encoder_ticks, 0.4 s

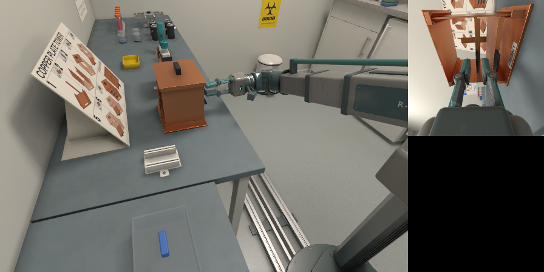R joints 81 70 100 93 92 -82 -21, 373 -603 88, 100 1 -2, -2 0 -100, 20. Torso joints 629. Base. Camera 583 58 480, -21 -72 -66, -96 28 0
2970,2840,100,93,3096,1118,1814,20,629,0,0,2048

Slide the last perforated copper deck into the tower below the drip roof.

2970,2953,118,112,2846,1154,1973,20,629,0,0,2048
